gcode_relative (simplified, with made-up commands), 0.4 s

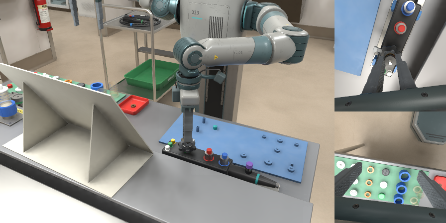R 344 -496 1131, 0 0 -100, 0 100 0, 128. L 739 169 974, 0 0 -100, 89 46 0, 25. Base. Camera 1447 462 1520, -76 -39 -52, -45 89 -1

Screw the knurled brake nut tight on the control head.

T2 G91 G1 X0.0 Y0.0 Z0.0 A0.1 B0.1 C-47.7 S0.1
